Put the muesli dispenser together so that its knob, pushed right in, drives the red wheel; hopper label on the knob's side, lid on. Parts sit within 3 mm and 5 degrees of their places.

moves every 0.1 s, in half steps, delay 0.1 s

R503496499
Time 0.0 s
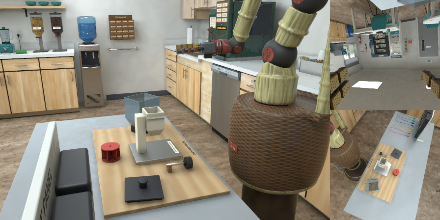C518 R514533577400507500499494400132e608438533

R501496498
R496496495500496500500
R485494490500490500500
R472490485503482499500
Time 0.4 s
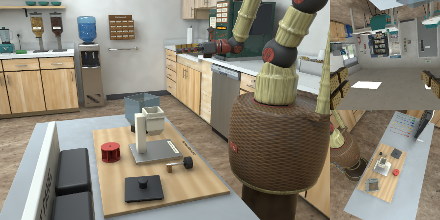C518 R513533577400507499501494400132e608437533

R459488474503476499500
R449488465504470498500
R441488456504464498500
R435488445507458497500e465510530
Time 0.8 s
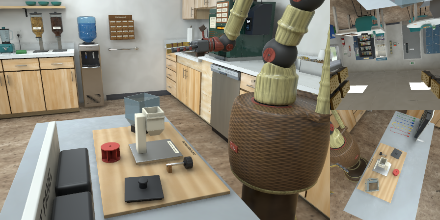C518 R504531571402509481519496402132e604438537

R432492436508452495500
R431496426511448493500
R431500419513444491500
R432508410514442490500
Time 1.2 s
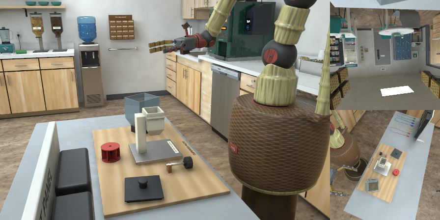C518 R489531557415515450551500414132e595439543

R434514406516440489500
R439520402519440488500
R443526398522442488500
R448532399526444488500
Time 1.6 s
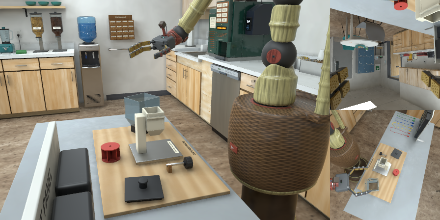C518 R476535538444528422582503442132e579443548

R453536402528444489500
R454540407530448490500
R457542411531452491500
R459540415532456494500
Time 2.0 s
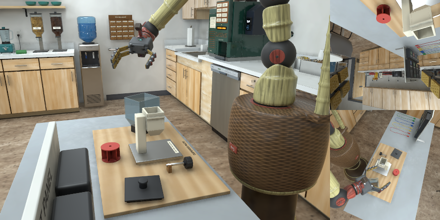C518 R465543519479548415598504478132e561448546

R462538422532460494500
R463538427533464497500
R466534434531468500500
R468530438527474503500
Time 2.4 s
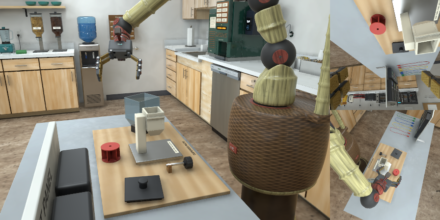C518 R457552503505567426600502508132e546454538

R473524445524478503500
R478520453522482502500
R480516461518486502500
R484512469514490504500
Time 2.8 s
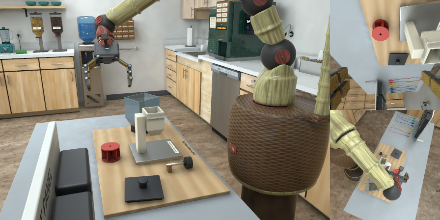C518 R451558493515578440597500524132e537459529

R489506479510492504500
R497500489
hold
hold
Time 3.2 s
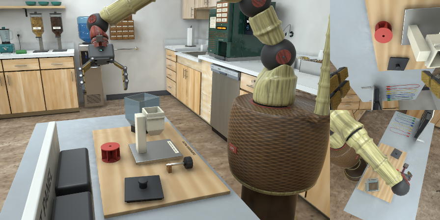C518 R449559489517582445596500528132e534461525

hold
hold
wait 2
R503494499
hold
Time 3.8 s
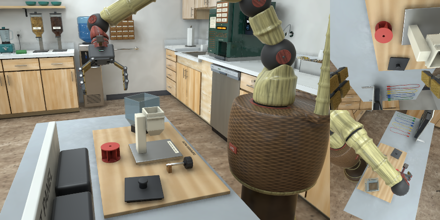C518 R449559489516582445596500528132e535461525

R504494498
hold
hold
hold
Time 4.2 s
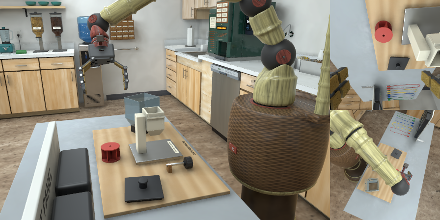C518 R449559489516582445596500528132e535461525

R503500502
R503510502e491522499
R503524499e491536499
R504538498e489550498
R501546498e489554498
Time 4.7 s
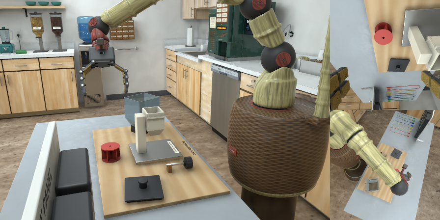C518 R449563489516582445596500528132e535463525

R503550499e488556500
R503544499e489554498
R504538500e491552499
R504538500e491552499
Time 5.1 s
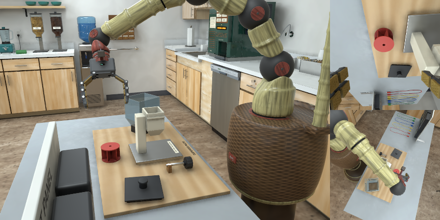C518 R449573489516582445596500528132e534473525

R503540499e491552499
R503538499e489550498
R503534499e491548499
R502534501e491548499
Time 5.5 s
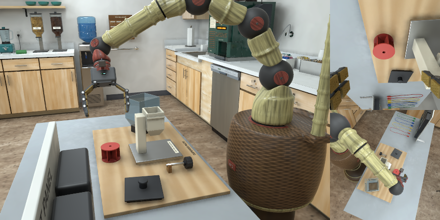C518 R449582489516582445596500528132e534481525

R502536501e491550499
R503538499e491550499
R503536499e492548497
R503536499e492548497
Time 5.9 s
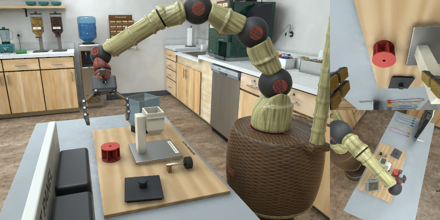C518 R449590489516582445596500528132e534489525

R503536499e491548499
R503532499e492546497
R503520499e494540498
hold
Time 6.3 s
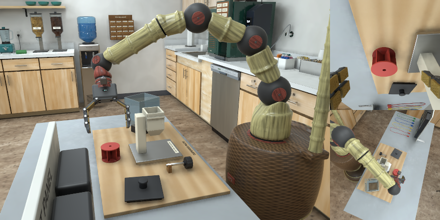C518 R449597489516582445596500528132e534497525

hold
hold
hold
hold
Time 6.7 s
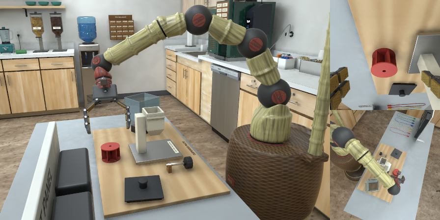C518 R449598489516582445596500528132e535499525

R503508492502498501460
R503520483502496501460
R506542471500492500460
R507554462500490500500
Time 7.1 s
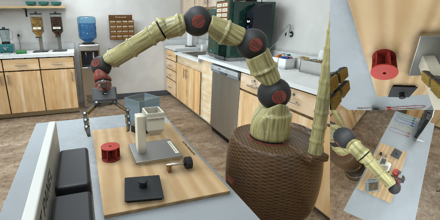C518 R449601487517582446595500530132e534500524

R511556460
R511546467499498502460
R511528479499500502460
R506514490500500500460
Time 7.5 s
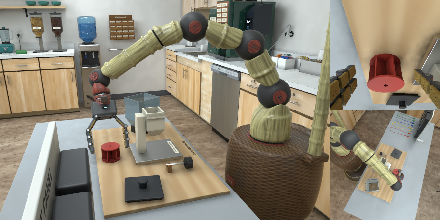C518 R451612480520582446594500534107e531505521

R502502497500500500460
hold
hold
hold
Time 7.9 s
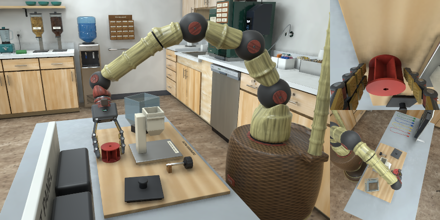C518 R451613479520582446594500534070e530506520

hold
hold
R503496499500500500496
R503494499502500501500
R503488499503500502500
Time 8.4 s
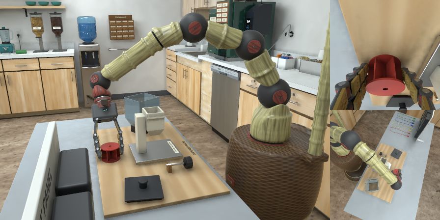C518 R451613479520582446594500534065e530506520

R502478501508498505500
R502472501517498511500
R501472498525498516500
R503478495532498517500
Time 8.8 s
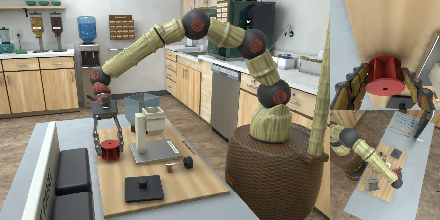C518 R451610479517586451594501535065e533502519

R502482497535498520500
R502488497537498521500
R502488497535496520500
R502490497536496518500
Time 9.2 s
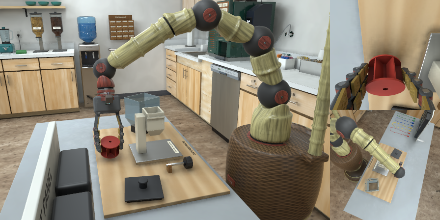C518 R451607478505596472593506537065e542494512

R500492496536496518500
R502494497536498518500
R502492497536498518500
R504494498536498518500
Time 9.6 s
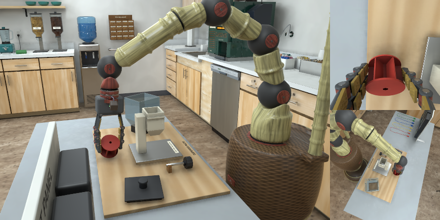C518 R451606477492600497591508541065e548491505

R502494497539496517500
R502496497537496516500
R502498497537498516500
R503498499537498516500
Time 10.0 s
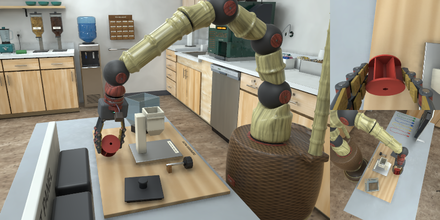C518 R451605476478595524589509545065e552491496

R503498499538498515500
R503500499538498515500
R501502498538498515500
R503506499538498515500
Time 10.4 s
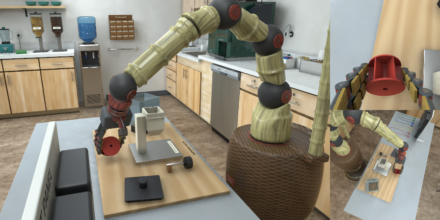C518 R451605475469584545587506548065e552494489

R504512500539498513500
R502514501536498513500
R502516501530500512500
R503516502521500508500
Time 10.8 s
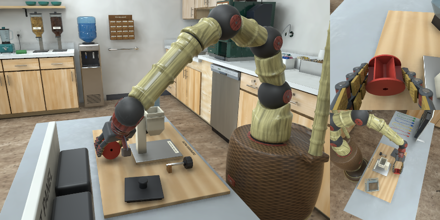C518 R451608474461566564586502550065e550502480

R503514502514500504500
R501508503
R502506504500500500515
R502504504
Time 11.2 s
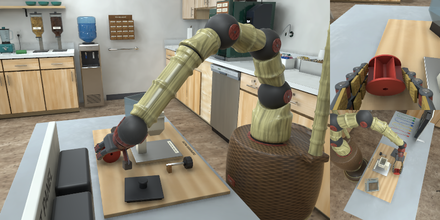C518 R451610474458557571586500550065e548508475

hold
hold
hold
hold
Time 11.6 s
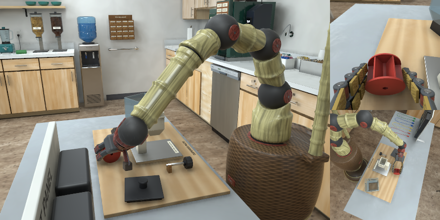C518 R451612474458557571586500551072e547508475

R502494504500500500500
hold
hold
hold
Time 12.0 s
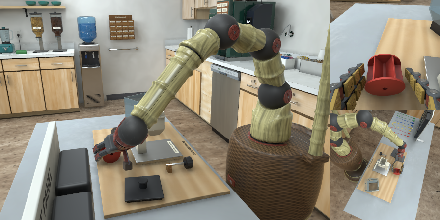C518 R451611474458557571586500551080e548508475

hold
hold
R502496504
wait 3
R505492496
R509486489498498499500
R513476480498496492500
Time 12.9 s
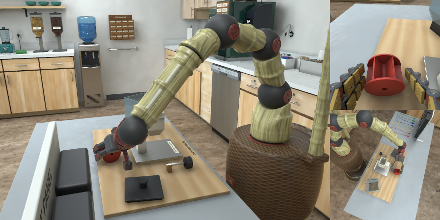C518 R451611474459557571586500550080e548508475

R514470474498492485500
R513468472498486477500
R511470479495480471500
R507470488494478468500
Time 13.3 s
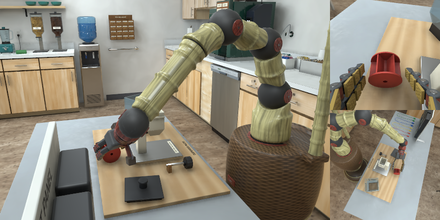C518 R454606469460562568583492556080e550504475

R504470493494478468500
R503478499493476470500
R499480502491476469500
R498482506491474469500
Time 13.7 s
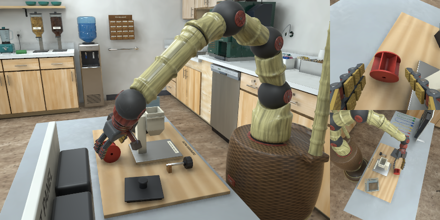C518 R455601467465572559569477569080e553498479

R496484507492474471500
R495488508491472473500
R495488508491472473500
R496488510491470473500
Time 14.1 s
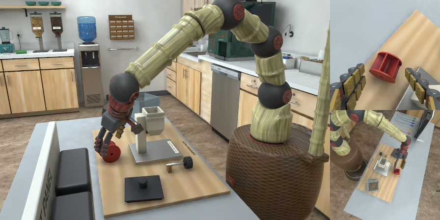C518 R454599468472583548546468583080e552492486

R494490510490470475500
R494490510489470476500
R495492511489470476500
R495492511488468478500
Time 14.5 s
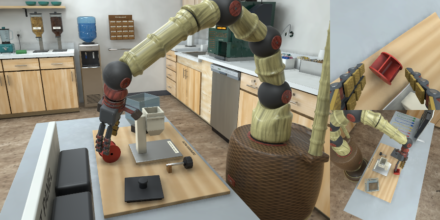C518 R453598469478590538524467591080e552491489

R495492511487468480500
R497490512487468480500
R497490512486466482490
R499492513486466482500
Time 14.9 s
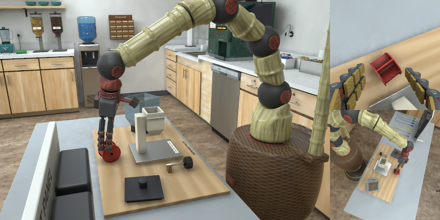C518 R451596471485595526498474596080e550489494

R499490513485466483500
R500490512485466483500
R500490512484466485500
R500492512484468488500
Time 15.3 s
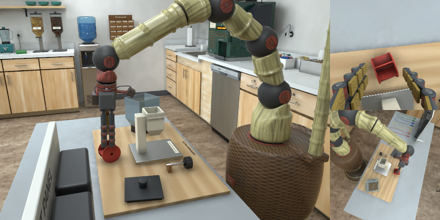C518 R451595473492599513472485595070e548488499

R500490512485470490500
R501492510488476493500
R502492508492484495500
hold
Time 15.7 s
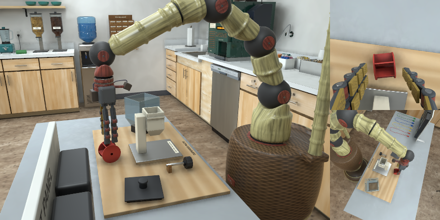C518 R451594475498600502452498588070e546488503

R501496503498498499500
hold
hold
R503506502500500500494
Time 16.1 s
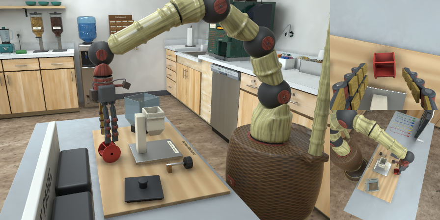C518 R450594475500600500449500586070e546489504

R505514503
R505526503
R503528502
R503524502500500500478
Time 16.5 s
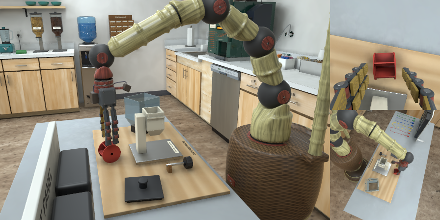C518 R451597475500600500449500586065e545489503

R502512501
R502504501
hold
hold
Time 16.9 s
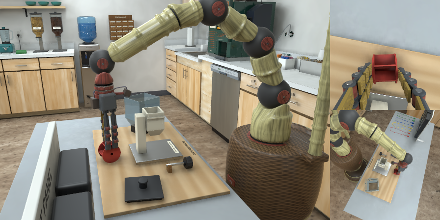C518 R451601475500600500449500586050e544491503

hold
R503490502500500500492
R503478502500496500500
R505456503500488500500
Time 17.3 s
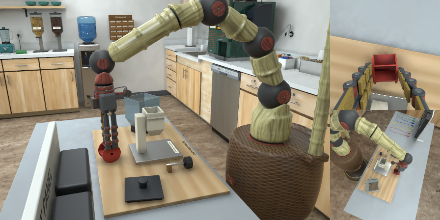C518 R451601475500600500449500586049e544490503

R508438505500480500500
R515424507500470500500
R521420508500464500500
R524420510500460500500
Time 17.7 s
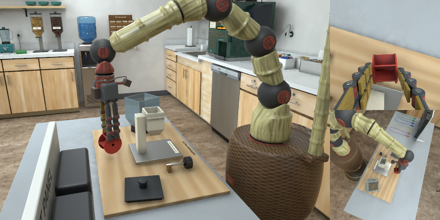C518 R452590476500600500438500578049e548486504

R527420510500460500500
R529420511498460499500
R533420511498460499500
R536424513500460500500
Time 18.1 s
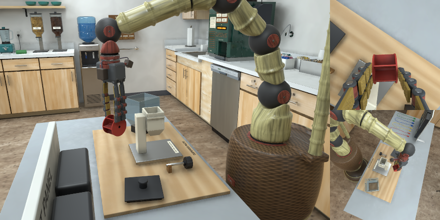C518 R458574477500600500418500558049e556480506

R543428515500462500500
R547436515501462498500
R552442519501460498500
R558454520500460500500
